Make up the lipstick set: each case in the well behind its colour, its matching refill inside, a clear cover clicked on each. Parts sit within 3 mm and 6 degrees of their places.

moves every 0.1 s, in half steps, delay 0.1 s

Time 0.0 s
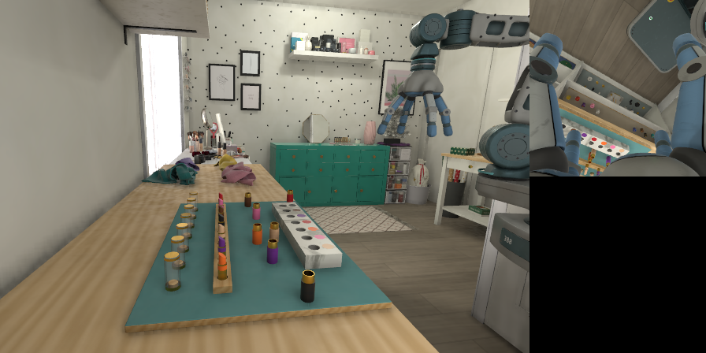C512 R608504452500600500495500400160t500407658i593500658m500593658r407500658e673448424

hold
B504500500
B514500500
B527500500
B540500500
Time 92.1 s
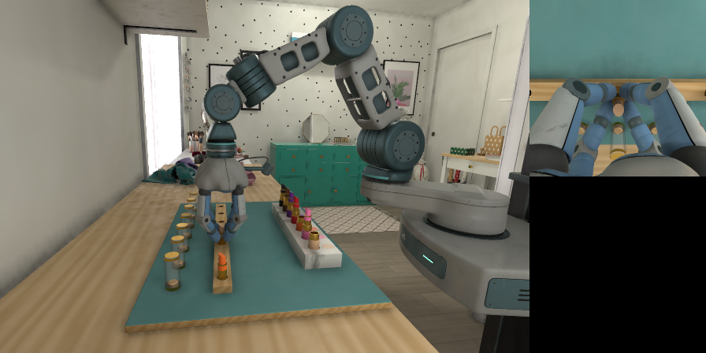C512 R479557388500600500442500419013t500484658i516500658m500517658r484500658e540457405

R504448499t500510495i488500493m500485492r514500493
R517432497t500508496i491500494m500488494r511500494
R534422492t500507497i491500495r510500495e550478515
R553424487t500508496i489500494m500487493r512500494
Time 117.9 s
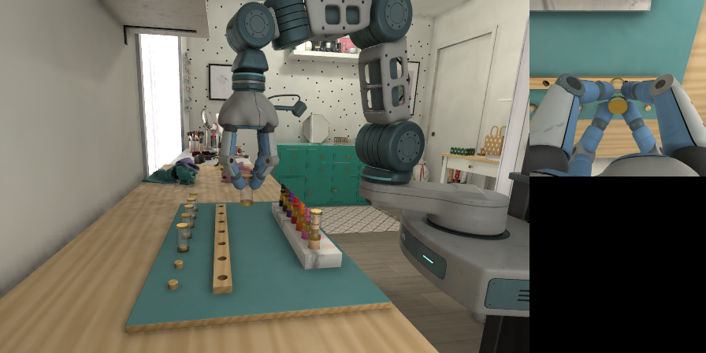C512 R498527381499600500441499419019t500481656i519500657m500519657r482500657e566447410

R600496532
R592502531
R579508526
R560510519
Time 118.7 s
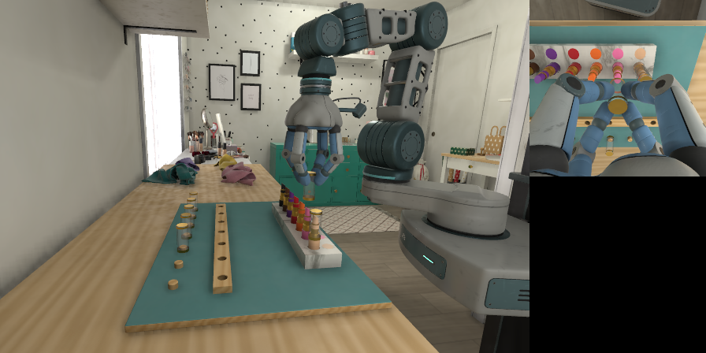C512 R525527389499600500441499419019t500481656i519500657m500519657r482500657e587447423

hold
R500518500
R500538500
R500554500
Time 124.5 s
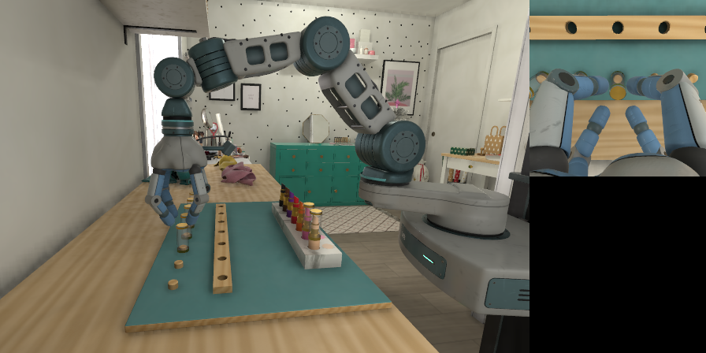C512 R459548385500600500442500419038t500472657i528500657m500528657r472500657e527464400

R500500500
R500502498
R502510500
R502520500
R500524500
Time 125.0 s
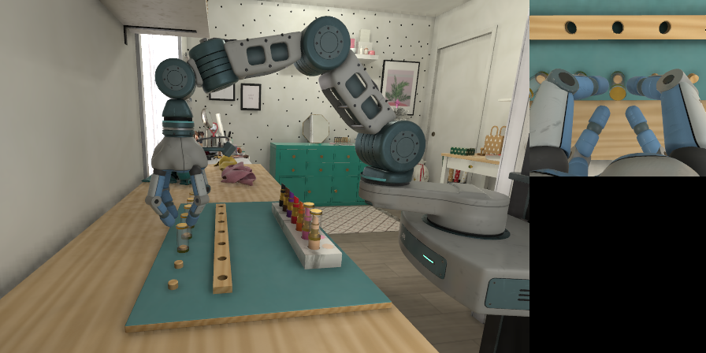C512 R460549385500600500442500419038t500472657i528500657m500528657r472500657e527464400

R500524500t500505500i495500500m500496500r505500500
R500524500
R500522500t500505500m500496500r505500500
Rt500505500i495500500m500496500r505500500
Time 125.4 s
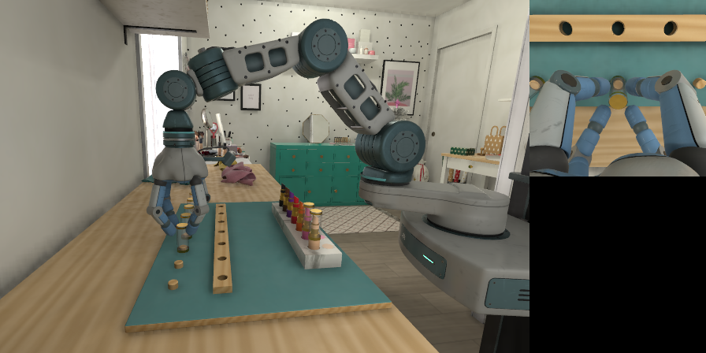C512 R460554385500600500441500419031t500476658i524500657m500525657r476500657e526465400

R500504500t500505500i495500500m500496500r505500500
Rt500505500i495500500m500496500r505500500
Rt500505500i495500500m500496500r505500500
Rt500500499i500500499m500495500r500500499
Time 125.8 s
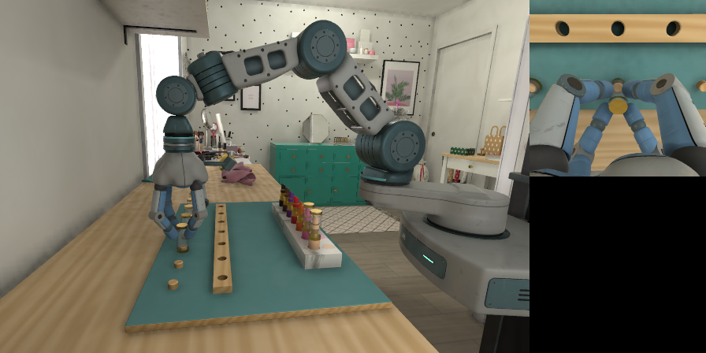C512 R460555385500600500441500419022t500481658i520500658m500522657r480500658e526466400

R500494500t500504498i493500497m500494498r507500497
R500482500t500509495i486500493m500488494r514500493
R502464500t500513494i481500490m500483490r519500490
R508446501
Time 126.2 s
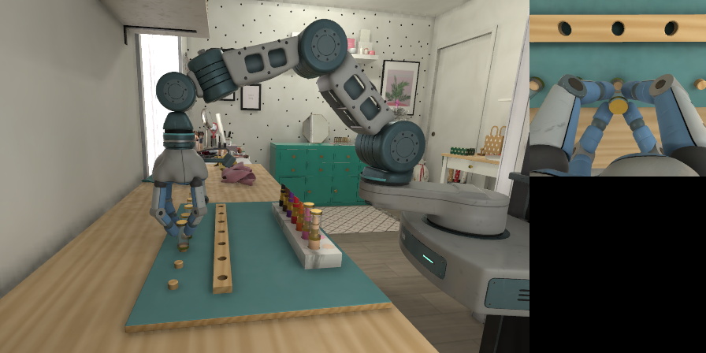C512 R460553385500600500441500419019t500482657i519500657m500520657r481500657e526465400

R521432506
R545422510
R566426516
R582436521
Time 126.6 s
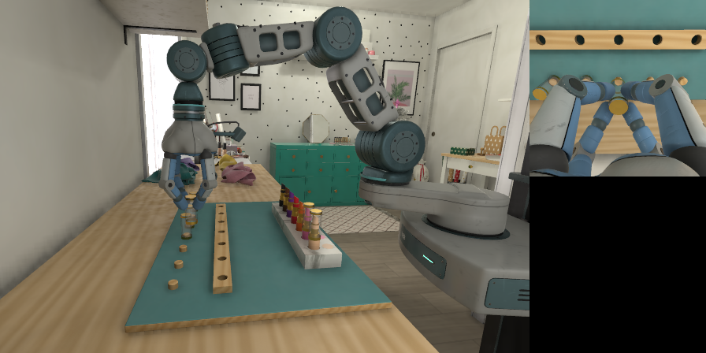C512 R466538387499600500441499419019t500482657i519500657m500520657r481500657e533459401

R591452523
R599462524e591466539
R601472524e592474541
R603478527
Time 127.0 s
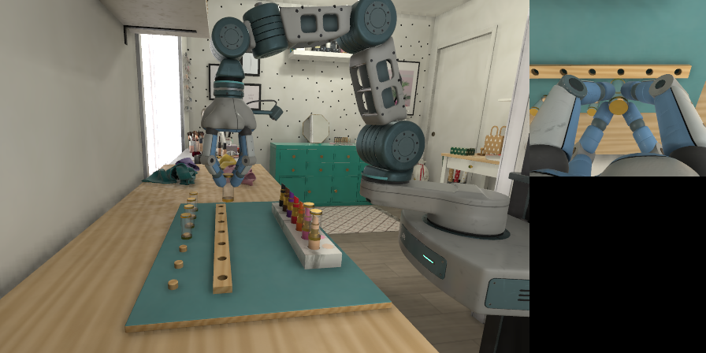C512 R488528392499600500441499419019t500482657i519500657m500520657r481500657e557449410

R603486525
R605492525
R601496524
R596502521
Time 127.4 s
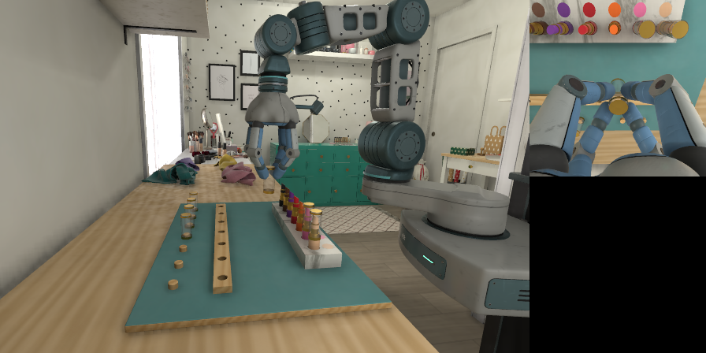C512 R509526397499600500441499419019t500482657i519500657m500520657r481500657e578446419

R580506518
R560510515
R537510509
R516506503
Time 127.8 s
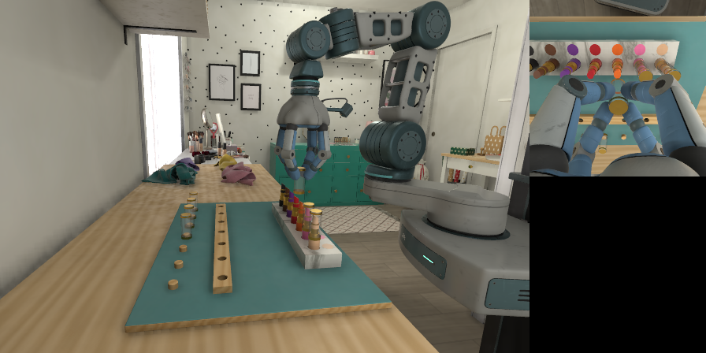C512 R523527400499600500442499419019t500482657i519500657m500520657r481500657e590447424

hold
hold
R500518502
R500536502
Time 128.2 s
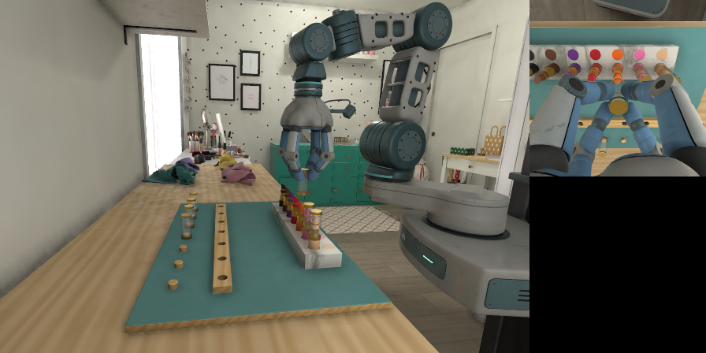C512 R523528400500600500441500419019t500482657i519500657m500520657r481500657e590447424

R502554500
R502560500
R500550500
R500534500
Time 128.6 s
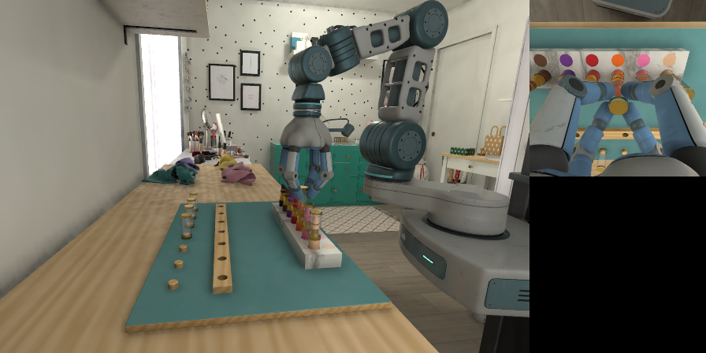C512 R523539401500600500441500419019t500482657i519500657m500520657r481500657e587447423

R500524500
R500518500
R500510500
R500504500
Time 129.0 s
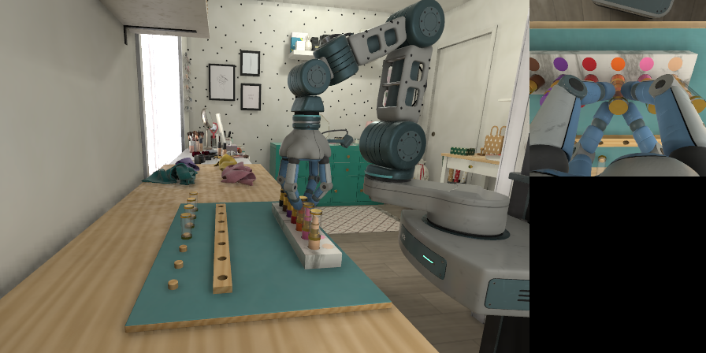C512 R523544401500600500441500419018t500482657i519500657m500520657r481500657e584447422

hold
hold
R500514500
R500524500
R502528500
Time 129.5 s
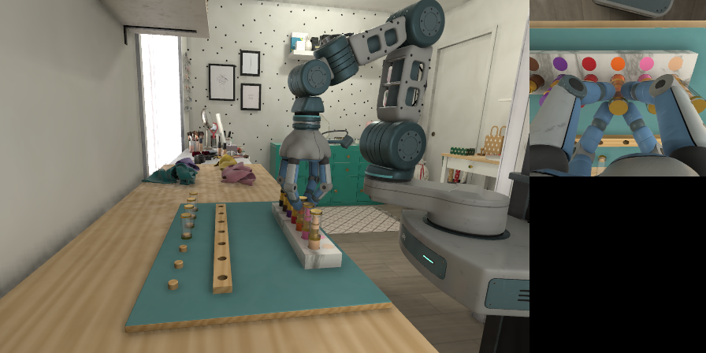C512 R523544401500600500441499419018t500482657i519500657m500520657r482500657e584446422

R502530500
hold
R502524502
R502508502
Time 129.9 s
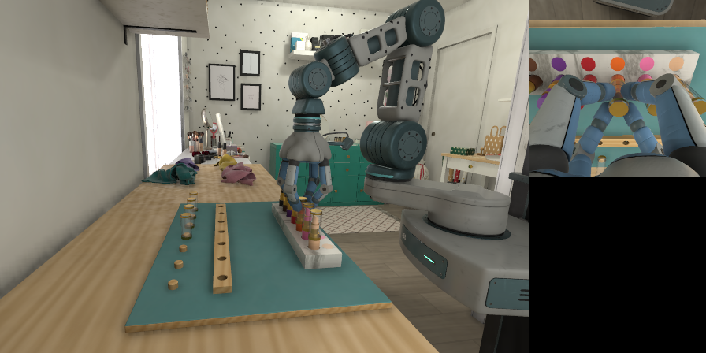C512 R523545400499600499441499419018t500483656i518500656m500520656r482500656e584446422

R502492500
R500488500
R500486500
R500490500
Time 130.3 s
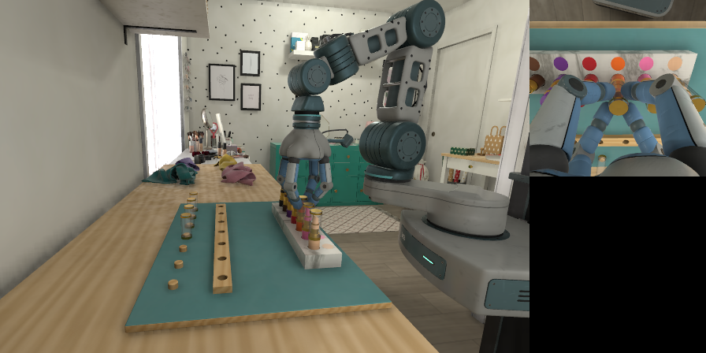C512 R523543401500600500441500419019t500483657i519500656m500520656r481500656e585447422

hold
hold
hold
R500508500
R500514500t500508496i487500494m500487494r513500494
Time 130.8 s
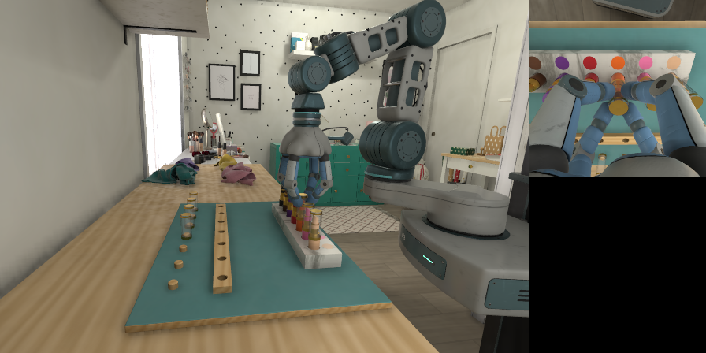C512 R523543401500600500441500419019t500483657i519500656m500520656r481500656e585447422

Rt500503499i495500498m500496498r505500498
Rt500499500i501500500m500501500r499500500
Rt500497500i503500500m500503500r497500500
Rt500495500i505500500m500505500r495500500
Rt500490500i508500500m500509500r492500500
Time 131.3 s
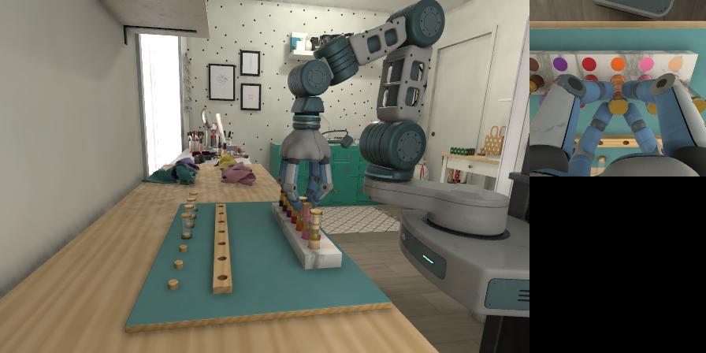C512 R523544401500600500441500419024t500480657i521500657m500522657r479500657e584447422

Rt500492500m500506500
Rm500503500
R500492500m500500501
R500480500
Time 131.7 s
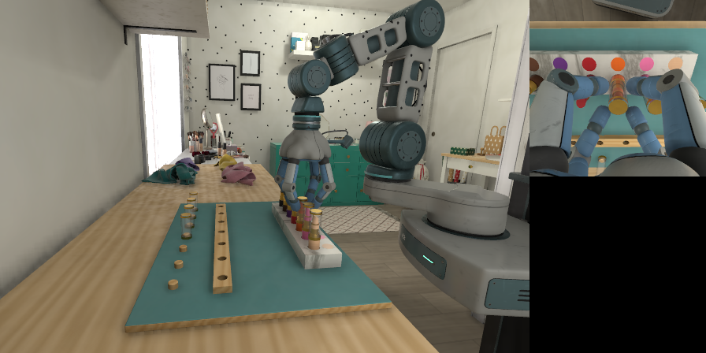C512 R523544401500600500441500419038t500472657i528500657m500529657r472500657e584447422

R492464501
R478452500
R453454500
R427468501
